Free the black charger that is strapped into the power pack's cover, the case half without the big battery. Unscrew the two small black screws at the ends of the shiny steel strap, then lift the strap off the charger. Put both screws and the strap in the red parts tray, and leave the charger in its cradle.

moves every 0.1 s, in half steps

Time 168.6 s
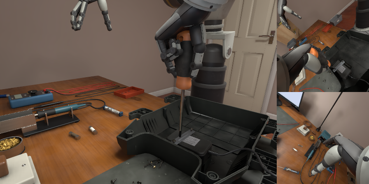C518 R467497385500600500422500437080t513490603i518589604m503590605r489590602l476588586e463436474 L520518327515599500555492417019t512476604i520445605m506443604r491464547l482465543e596463331

L478500491
L480502496
L493504499
L502506499
L502508499
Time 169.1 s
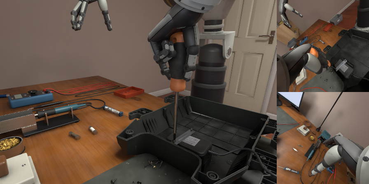C518 R467497385500600500422500437080t513490603i518589604m503590605r489590602l476588586e463436474 L517519326515599500555492417019t512476604i520445605m506443604r491464547l482465543e592464331

L501514502
L502520504
L506532504
L508542503500494500500
L509548500501460497500
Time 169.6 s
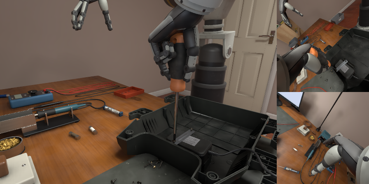C518 R468496385500600500422500437080t513490603i518589604m503590605r489590602l476588586e463436474 L517519327513599500560492420019t512477604i520446604m506444604r491464547l482465543e593465332

L507550497501424497500e564512496
L509550496503408496500e575504495
L510550498504406498500e572502497
L510550498504410498500e560500500
L510550498504418498500
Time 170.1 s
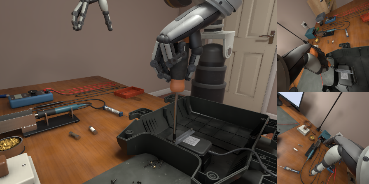C518 R468497385500600500422500437080t513490603i518589604m503590605r489590602l476588586e463436474 L516519326508599511599493489019t512477604i520446604m506444604r491464547l482465543e609462330

L511550499504422498500
L511550499503422496500
L511550499503422496500
L511550499503418496500
L511550499503412496500
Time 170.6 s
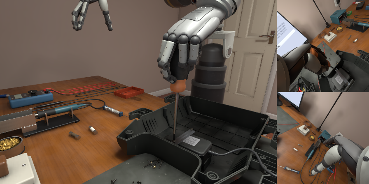C518 R468497385500600500422500437080t513490603i518589604m503590605r489590602l476588586e463436474 L516519326497599514581494558019t512477604i520446604m506444604r491464547l482465543e614461330

L511550499501408497500
L511550499501404497500
L511550499504400498500
L509550500503400496500
L510550502503402496500
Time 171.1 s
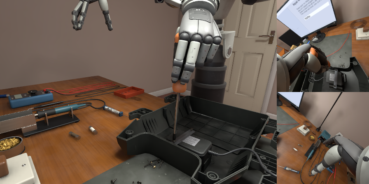C518 R468496385500600500422500437080t513490603i518589604m503590605r489590602l476588586e463436474 L517519325486599508515494599019t511477604i520447604m506444604r491464547l482465543e605469332

L508550503503404496500e433542517
L508550503502434495500
L506550504502472495500
hold
hold
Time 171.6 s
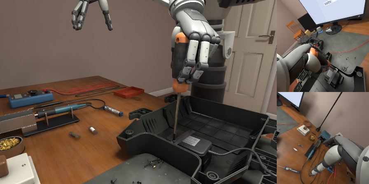C518 R468496385500600500422500437080t513490603i518589604m503590605r489590602l476588586e463436474 L517519325483599502469493595019t511477604i520446604m506444604r491464547l482465543e595473334

L499524498502494495500
L496500497502490495500
L494496496501492497500
L497494499500504500500
L501494502498544501500
